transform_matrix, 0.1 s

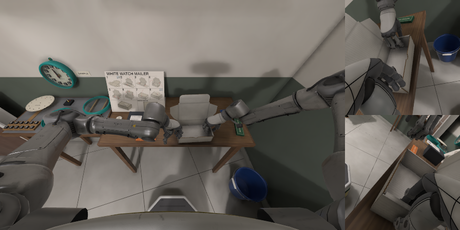R 554 -246 832, 0 0 -100, 2 100 0, 5, tips 17 40 133, 25 60 135, 6 62 135, -11 64 131. L 444 0 924, -19 12 -97, -60 77 21, 69, tips 12 -9 134, 25 -93 135, 6 -94 135, -11 -94 131. Base. Head 0 49. Camera 134 -1 1479, 66 0 -75, 0 -100 0
right matrix: -1.000 0.016 0.000 0.554 0.016 1.000 0.000 -0.246 0.000 0.000 -1.000 0.832; gripper: 0.005; thumb: 0.017 0.040 0.133; index: 0.025 0.060 0.135; middle: 0.006 0.062 0.135; ring: -0.011 0.064 0.131
left matrix: -0.777 -0.600 -0.193 0.444 -0.625 0.772 0.119 0.000 0.077 0.213 -0.974 0.924; gripper: 0.069; thumb: 0.012 -0.009 0.134; index: 0.025 -0.093 0.135; middle: 0.006 -0.094 0.135; ring: -0.011 -0.094 0.131
base: 0.000 0.000 0.000
head: 0.000 0.850

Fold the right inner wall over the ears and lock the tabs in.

right matrix: -1.000 0.016 -0.001 0.554 0.016 1.000 0.000 -0.246 0.001 0.000 -1.000 0.830; gripper: 0.000; thumb: 0.018 0.052 0.129; index: 0.024 0.053 0.132; middle: 0.006 0.058 0.134; ring: -0.011 0.063 0.131
left matrix: -0.500 -0.860 -0.105 0.490 -0.866 0.497 0.052 0.044 0.007 0.117 -0.993 0.937; middle: 0.007 -0.094 0.135
